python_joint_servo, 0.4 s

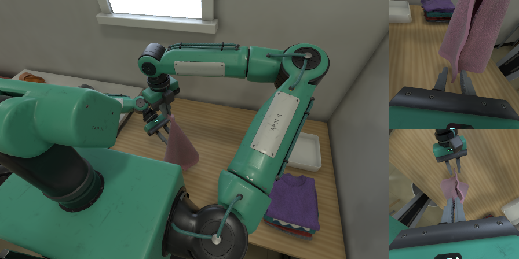R joints 113 19 -91 114 112 -88 35, 422 8 357, 0 -1 -100, 86 -51 1, 4. L joints 72 44 -94 106 130 -52 -79, 456 39 137, -38 -75 -54, -89 45 1, 28. Torso joints 630. Base. Camera -28 -255 871, 60 22 -77, 28 -96 -5
right.servo_j([1.964, 0.333, -1.586, 1.992, 1.949, -1.531, 0.606])
right.gripper.move(0.004)
left.servo_j([1.260, 0.760, -1.645, 1.845, 2.275, -0.908, -1.372])
left.gripper.move(0.028)
torso.move(0.630)
base.move(0.000, 0.000, 0.000)

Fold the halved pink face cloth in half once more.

right.servo_j([1.964, 0.333, -1.586, 1.992, 1.949, -1.532, 0.604])
right.gripper.move(0.000)
left.servo_j([1.175, 0.760, -1.578, 1.804, 2.371, -0.934, -1.482])
